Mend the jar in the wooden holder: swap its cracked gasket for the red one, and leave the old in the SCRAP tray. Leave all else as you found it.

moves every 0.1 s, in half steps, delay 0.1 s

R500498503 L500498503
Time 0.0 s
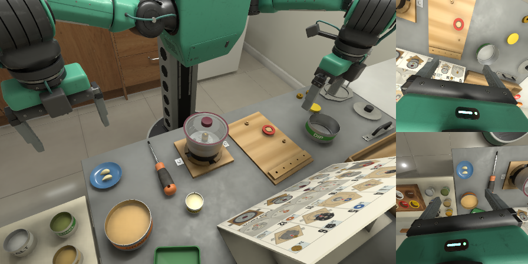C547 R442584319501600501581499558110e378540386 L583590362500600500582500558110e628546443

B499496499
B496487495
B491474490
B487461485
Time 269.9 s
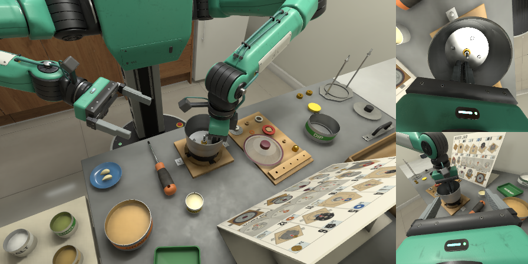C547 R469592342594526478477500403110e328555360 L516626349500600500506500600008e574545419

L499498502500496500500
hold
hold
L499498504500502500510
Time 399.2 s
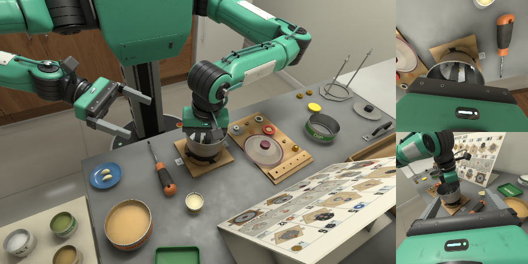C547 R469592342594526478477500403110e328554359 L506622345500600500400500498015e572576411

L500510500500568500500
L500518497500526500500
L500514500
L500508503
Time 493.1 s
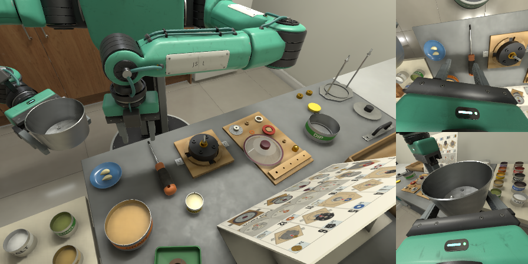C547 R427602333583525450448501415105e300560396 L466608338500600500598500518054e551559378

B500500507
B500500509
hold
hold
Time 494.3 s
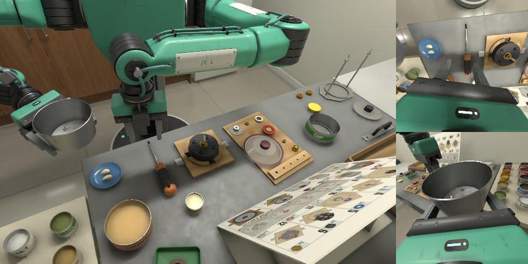C547 R431602333584525452450501413105e302560392 L470608338500600500598500521054e554559381

B500500505
B500500506
B500500507
B500500507
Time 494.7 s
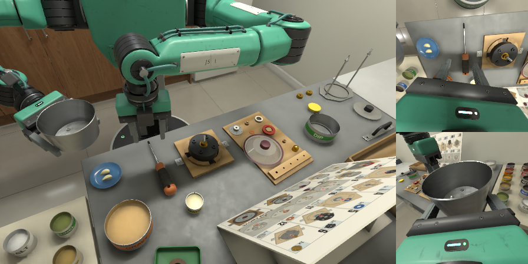C547 R433602333585525453452501413105e304560390 L472608339500600500598500522054e555559383

B500500507
B500500507
B500500508
B500500508
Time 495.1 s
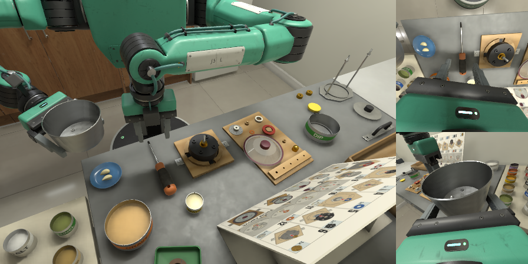C547 R437602333586525455454501411105e306560387 L475608339500600500597500524054e557559385

B500500508
B500500509
B500500509
B500500509
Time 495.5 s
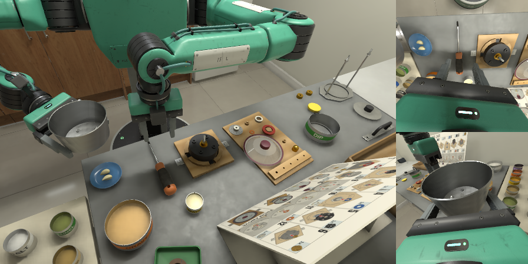C547 R440602332587525457456501410105e308560383 L479608340500600500596500527054e559559388

B500500509
B500500509
B500500509
B500500509
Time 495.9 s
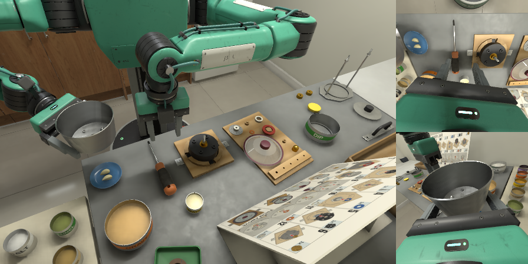C547 R444602332588525460458501409105e310560380 L482608341500600500596500529054e561559391

B500500509
B500500509
B500500509
B500500509
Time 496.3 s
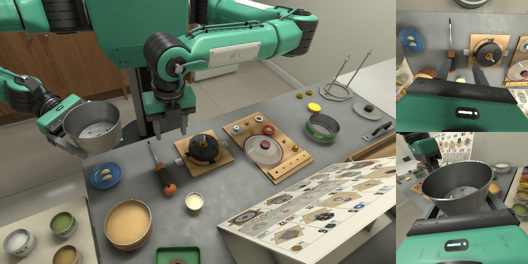C547 R448602332589525462461501408105e313560376 L486608342500600500595500532054e564559394

B500500509
B500500508
B500500508
B500500507
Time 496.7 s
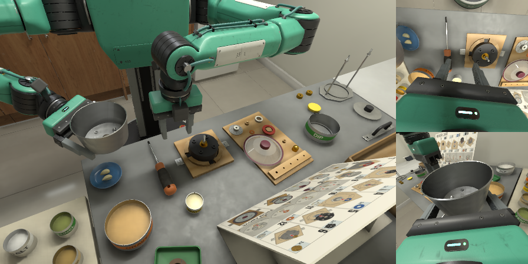C547 R451602333590525464463501407105e316560373 L489608343500600500594500534054e566559397

B500500507
B500500507
B500500506
B500500505
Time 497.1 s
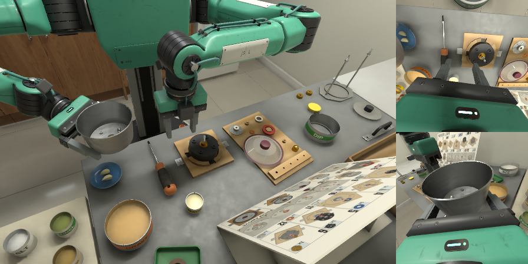C547 R454602333591525466465501406105e318560370 L492608344500600500593500536054e567559400

B500500505
B500500505
B500500504
B500500504
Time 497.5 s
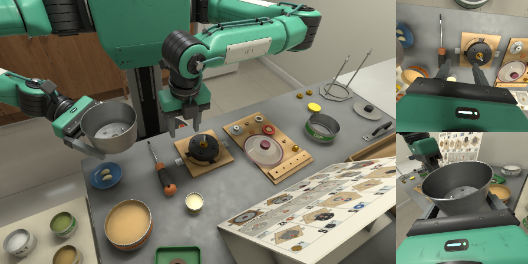C547 R456602333591525468466501406105e319560368 L494608345500600500593500537054e568559402

B500500503
B500500502
B500500502
hold
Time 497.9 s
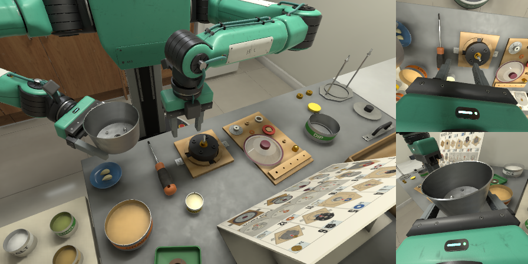C547 R458602333592525469467501405105e320560367 L495608346500600500592500538054e569559403

hold
B500500502
B500500507
B500500510
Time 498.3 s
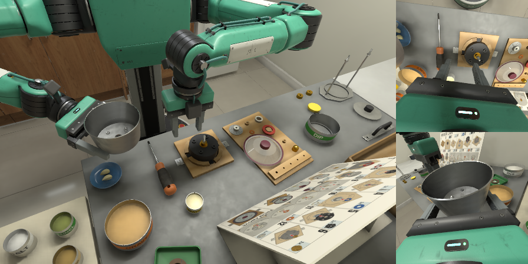C547 R458602333592525469468501405105e321560366 L496608346500600500592500539054e569559404

B500500508
hold
B500500501
B500500502
